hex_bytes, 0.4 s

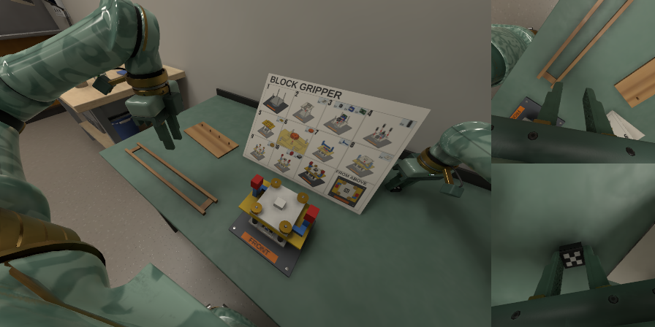R 483 428 316, -1 99 15, -100 -1 -4, 28. L -178 247 322, 0 100 0, 16 0 99, 29. Base. Head 29 46. Camera 444, 0 72 70, 100 0 0

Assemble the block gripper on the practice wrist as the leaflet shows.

7EC80475C800800800FFF800800800800800800BC0800800800800800
